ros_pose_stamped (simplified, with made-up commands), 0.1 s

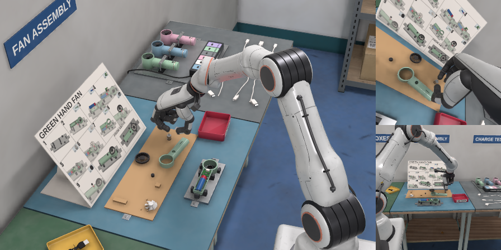R 583 -431 849, -2 0 -100, 100 -9 -2, 8, tips 24 45 155, 25 88 156, 9 62 105, -14 57 94, -30 55 85. Base. Camera 152 858 2018, 22 -73 -64, -96 -26 -2
pose: {position: {x: 0.5832, y: -0.4315, z: 0.8486}, orientation: {x: -0.737, y: -0.675, z: 0.008, w: 0.007}}
gripper: {position: 0.0080}
thumb: {thumb_x: 0.0242, thumb_y: 0.0454, thumb_z: 0.1547}
index: {index_x: 0.0252, index_y: 0.0879, index_z: 0.1563}
middle: {middle_x: 0.0091, middle_y: 0.0616, middle_z: 0.1054}
ring: {ring_x: -0.0139, ring_y: 0.0575, ring_z: 0.0937}
little: {little_x: -0.0302, little_y: 0.0553, little_z: 0.0846}
base: {forward: 0.0000, left: 0.0000, turn_left: 0.000}

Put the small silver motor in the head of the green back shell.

pose: {position: {x: 0.6006, y: -0.4457, z: 0.8482}, orientation: {x: -0.738, y: -0.675, z: 0.002, w: -0.001}}
gripper: {position: 0.0076}
thumb: {thumb_x: 0.0243, thumb_y: 0.0454, thumb_z: 0.1547}
index: {index_x: 0.0252, index_y: 0.0875, index_z: 0.1562}
middle: {middle_x: 0.0083, middle_y: 0.0614, middle_z: 0.1056}
ring: {ring_x: -0.0140, ring_y: 0.0576, ring_z: 0.0939}
little: {little_x: -0.0298, little_y: 0.0552, little_z: 0.0845}
base: {forward: -0.0001, left: 0.0001, turn_left: 0.000}
